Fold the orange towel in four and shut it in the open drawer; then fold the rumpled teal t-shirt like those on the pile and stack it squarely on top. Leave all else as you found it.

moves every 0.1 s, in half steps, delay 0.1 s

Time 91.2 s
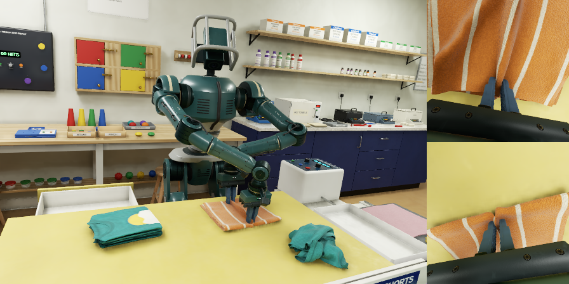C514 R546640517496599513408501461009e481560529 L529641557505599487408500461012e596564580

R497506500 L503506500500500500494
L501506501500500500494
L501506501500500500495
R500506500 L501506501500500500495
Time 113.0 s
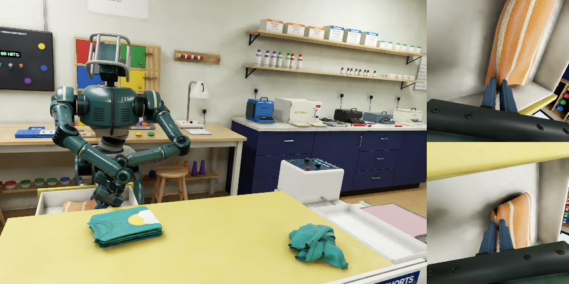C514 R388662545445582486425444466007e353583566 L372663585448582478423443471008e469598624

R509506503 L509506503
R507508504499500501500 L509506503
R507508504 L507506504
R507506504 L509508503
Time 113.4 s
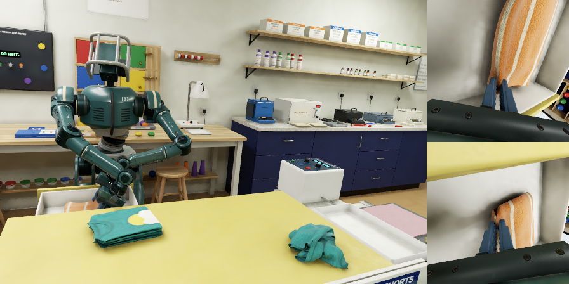C514 R390664546445582486425443466007e355584568 L374664586448582478423443471008e470598625

R509506503 L509508503
R509506503 L509506503
R509508503 L509506503
R507508504500500503500 L507506501
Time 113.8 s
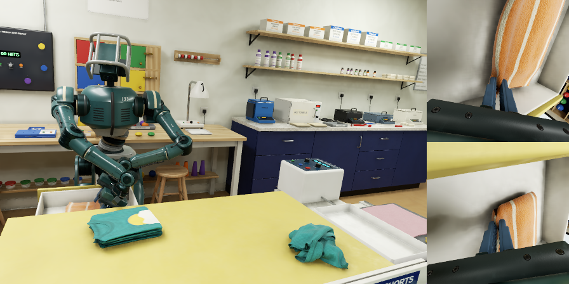C514 R391665546445582486425443466007e357586570 L376666586448582478423443471008e471598626

R506506503 L507506501499500501500
R506504503 L506506503
hold
L500500500
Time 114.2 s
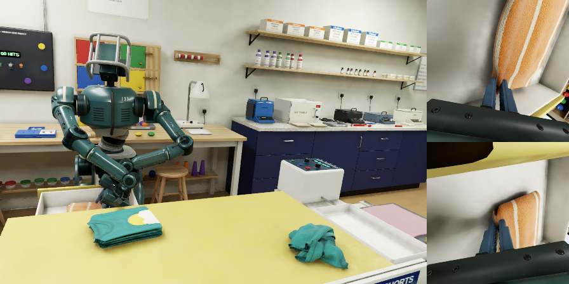C514 R393666547443581486426442466007e359587572 L377667587447582478423443472008e472599628

hold
hold
R501498499
R503498500501500499526 L501498501500500500524
R509494503 L507494504501498499500
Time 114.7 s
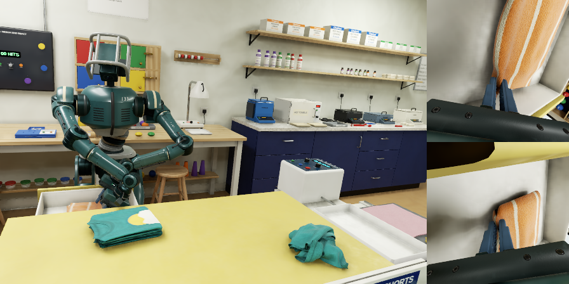C514 R393666547444582486426443466011e359587572 L377667587447582478423443472016e472599628

R514488505500500497524 L514488505503498497519
R520474508503500494500 L520474508501500496500
R523462508503500491509 L523462508503500494504
R514456505503500489500 L516456507504500490500
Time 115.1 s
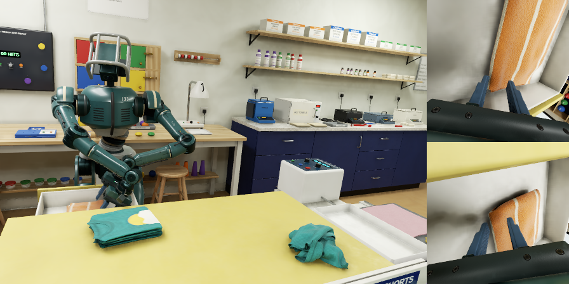C514 R397661548447584487423446465038e359583570 L381661588450584479422446470038e476595628

R506456503504502487503 L509458503505500486504
R496458499507502484500 L501460501507500484500
R490458496505502483504 L501460501508500483503
R486458495504502482500 L500460500508500483500
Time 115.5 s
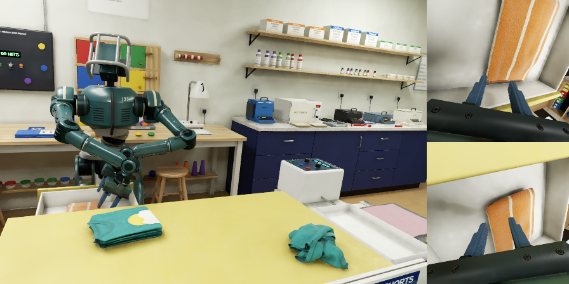C514 R397651548457590490417457464045e350576563 L383652589460590483416456468045e474588623

R483458495505502480504 L500462500508500483504
R480460495507502481500 L500464500508500483500
R477462495505500483500 L499466501508500483500
R477464492505496486500 L500470500508500486500
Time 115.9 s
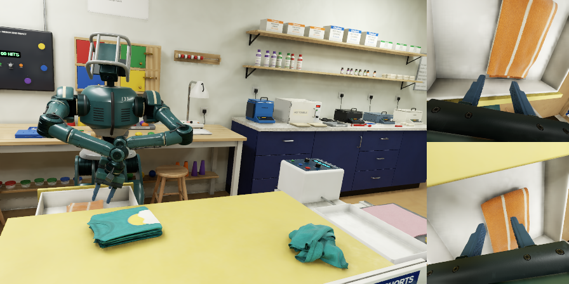C514 R393642547470595494412470463049e336570557 L383644589472595489411470465049e470581616

R477466492505492489503 L500474500507500487503
R477468492504488490500 L500474500504500490500
R474470492504484493500 L499474499501500493500
R473470491503482494500 L499476499503500494500
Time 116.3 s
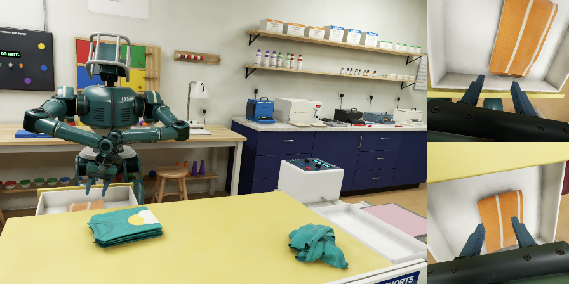C514 R388636546478597495413478456052e328567555 L383639589479597492409477465052e467577612

R473470491503482494500 L499476501503500494500
R472470492506482494500 L500476500503500494500
R469470492506482494503 L499476501504500493503
R467472491503482494500 L500478500503500491500
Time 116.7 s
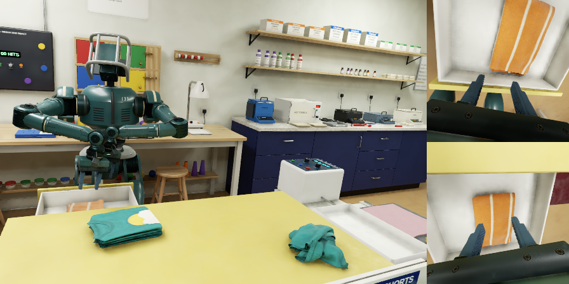C514 R381629543484599495420484442053e316562554 L383633589484599494408483464055e464573610

R466472489503480494503 L499478501501500493500
R466472489506480494500 L499480501503500494500
R464474491506482494500 L500480500503500494500
R463476490503484494500 L500482500503500494500
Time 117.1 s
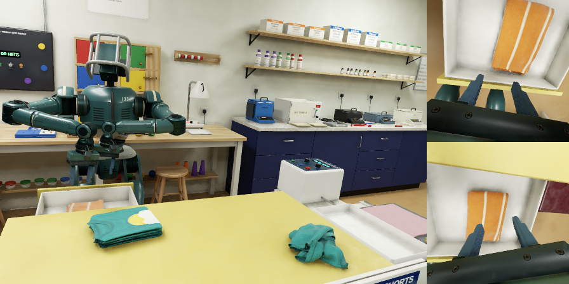C514 R373623541489599496428490431056e305560555 L382629589489599496407488464055e462569608

R462476488503482494500 L499482501503500494503
R460478490503482494503 L499484501501500493500
R459478488506482494500 L499486501503500491500
R456480488506482494500 L500488503504500493500
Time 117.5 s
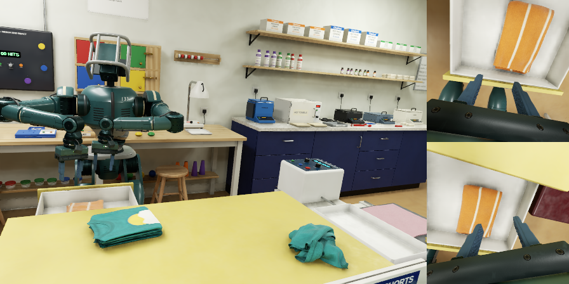C514 R365617539494600497438494422059e295558558 L382625589494600498407494464058e459566606

R457482487503482494500 L501488501503500494500
R459482488503482494500 L501490501503500494500
R460484490503484494500 L500492503503500494503
R467490491503488497500 L499496501501500496500
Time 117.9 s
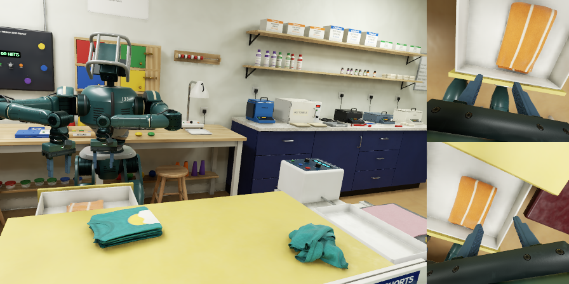C514 R355614536499600499449499414059e285558562 L382623590499600500407499464059e457564605

R480494495503492497500 L500498500500500497500
R491496497
hold
hold
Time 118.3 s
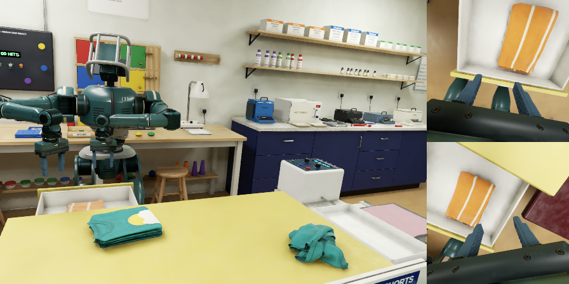C514 R353613535501600500452501412059e282558563 L382623590500600500407500464061e456564604

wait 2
B496502500
B486509500
B473517500
B462523500
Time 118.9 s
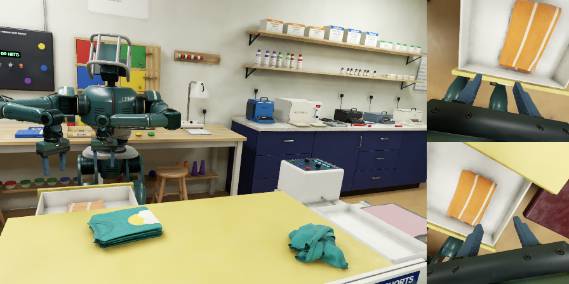C514 R354613541501600501452501412059e283558570 L383623596500600500407500464061e457564611

R500498503 L499498504500500500500 B456526499
B458525499
B467520500
B480512500
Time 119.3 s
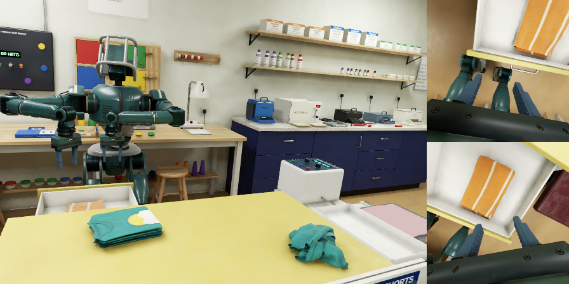C514 R357612563500600500452500412059e286558590 L386622617500600500407500464061e460564631

hold
hold
hold
hold
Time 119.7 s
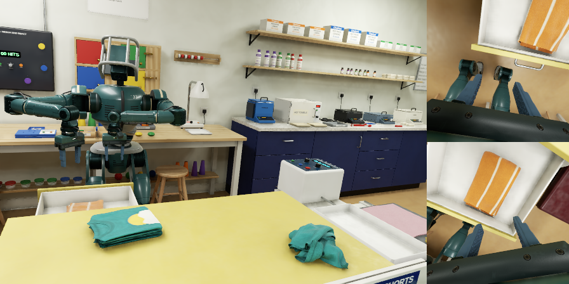C514 R357613564501600500452501412059e287558592 L386623618500600500407500464061e460564633

hold
hold
R497502511500504500500 L511498503
R496506527500508500495 L526494505
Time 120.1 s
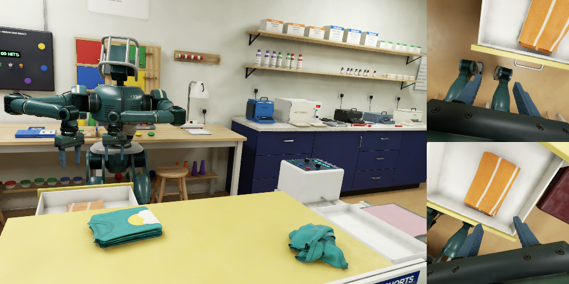C514 R357613565501600500451501413059e286558592 L387623619500600500407500464061e461564633

R497512547500516500500 L545488507
R496518565500522500491 L562484510
R495522572500524500500 L572482511
R495524572500526500495 L575480511
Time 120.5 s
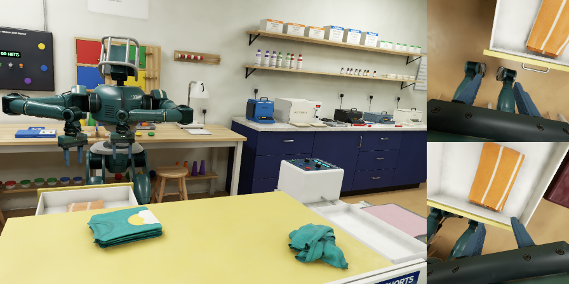C514 R356617577501600500439500421049e282559595 L400619621500600500407500464061e473562640

R496528571501526501500 L575476508
R496530568501526501495 L575474508
R496532562500528500500 L574474507
R497532558500528500493 L575474505
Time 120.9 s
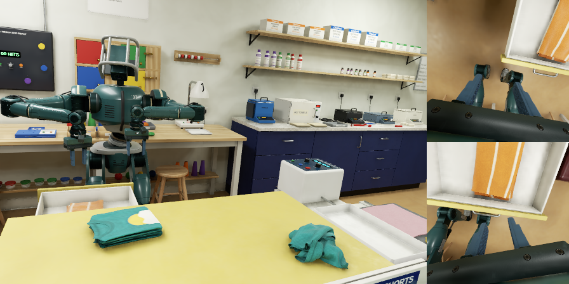C514 R355622590500600500426500433039e280561596 L414615623500600500407500464061e483559648

R500534555500524500500e504510498 L575472503
R503536552499522499488 L575470503
R503538549499520499500 L576466501
R503540549499518499486 L579460498
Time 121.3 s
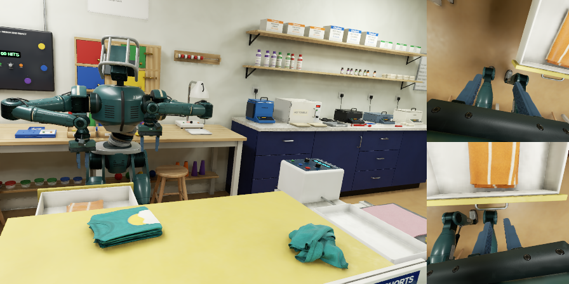C514 R355631604501600499414500449020e280565596 L433607623499600500407500464061e496556664

R502544544497518497500 L579460495
R504546540496518499489 L573462496e521484548
R502552530496516499500 L561468494e516482541
R502556518494512497500 L547476495
